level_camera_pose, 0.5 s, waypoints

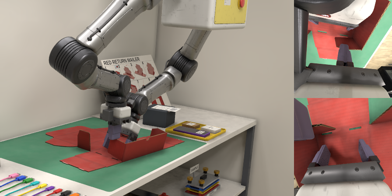R -73 524 1663, -32 86 -39, -77 0 63, 80. L -80 459 1596, 0 100 0, 77 0 -64, 0. Camera 546, 1 20 98, 100 -7 0
R482631666468586461423500563080 L480615649500600500577500436000

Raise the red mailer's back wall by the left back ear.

R482634666468587461423500563080 L459609665500600500577500436001
